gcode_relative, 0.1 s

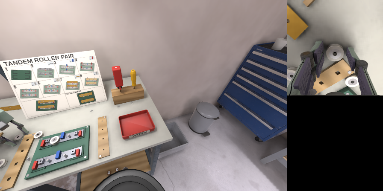R 636 450 20, 0 1 -100, 78 -63 0, 45. Base. Head -18 43. Camera 235 -26 486, 70 -23 -68, -31 -95 0

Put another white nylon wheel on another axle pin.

G91 G1 X0.4 Y-0.2 Z-0.3 A0.0 B0.0 C0.0 S24.0
